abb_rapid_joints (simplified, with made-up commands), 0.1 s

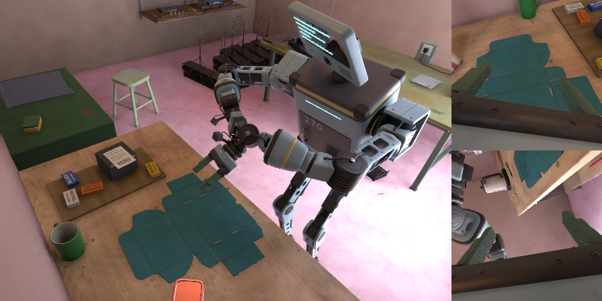R joints 72 71 -56 132 93 -26 73, 442 -141 1035, 40 85 -35, -15 -31 -94, 110. L joints 112 6 -82 73 40 -66 42, 706 -47 1075, 80 -18 -57, -39 -88 -27, 110. Torso joints 432. Base. Camera 1120 537 1772, -51 -58 -63, -78 63 5
T_ROB_R: MoveAbsJ [72.3,70.8,-55.5,132.3,93.4,-26.1,72.7], v10, fine, tool0;
T_ROB_R: g_MoveTo 110.0;
T_ROB_L: MoveAbsJ [112.0,6.2,-81.9,73.1,39.6,-65.7,42.3], v10, fine, tool0;
T_ROB_L: g_MoveTo 110.0;
Set_torso [431.6];
Set_base [0.0,0.0,0.0];

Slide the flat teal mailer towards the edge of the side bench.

T_ROB_R: MoveAbsJ [72.2,70.7,-55.5,132.3,93.3,-26.1,72.8], v20, fine, tool0;
T_ROB_L: MoveAbsJ [113.1,5.6,-82.9,71.5,46.4,-70.9,49.9], v200, fine, tool0;
